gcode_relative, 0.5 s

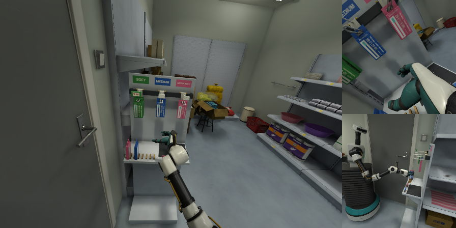R 688 -380 165, 88 39 -28, 40 -91 0, 76, tips 15 1 125, 24 92 126, 6 93 125, -10 40 66, -21 39 59. Base. Head -35 16. Camera 158 -57 602, 73 -54 -41, -56 -82 10

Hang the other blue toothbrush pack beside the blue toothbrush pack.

G91 G1 X24.8 Y41.5 Z-51.0 A0.1 B0.4 C20.1 S76.0
